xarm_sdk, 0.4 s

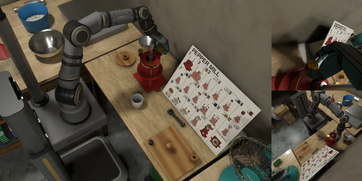R 547 9 199, 0 0 -100, 50 -87 0, 31, tips 12 17 105, 18 61 105, 4 61 105. Base. Camera -64 -731 1183, 31 49 -81, 85 -53 0
arm.set_servo_cartesian([546.5, 8.9, 198.9, 180.0, -0.1, 30.0])
arm.set_gripper_position(328)
arm.move_thumb(12.4, 17.3, 104.5)
arm.move_index(17.8, 61.0, 105.3)
arm.move_middle(3.7, 61.0, 105.4)
base.move(0.0, 0.0, 0.0)

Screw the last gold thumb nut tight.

arm.set_servo_cartesian([546.2, 8.7, 199.1, 180.0, -0.1, 30.0])
arm.set_gripper_position(218)
arm.move_thumb(12.4, 22.3, 104.5)
arm.move_index(17.8, 56.0, 105.3)
arm.move_middle(3.7, 56.0, 105.4)
base.move(0.2, 0.1, 0.0)
